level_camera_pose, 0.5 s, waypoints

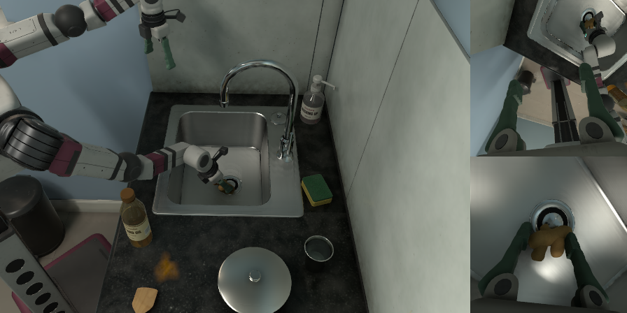R -35 1156 914, 37 90 24, 56 -1 -83, 59. L -227 725 1064, 0 100 0, 69 0 -73, 100. Camera 1857, 1 74 67, 100 -1 0
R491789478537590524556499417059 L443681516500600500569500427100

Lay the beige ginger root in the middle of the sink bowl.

R491790478537590524556500417089
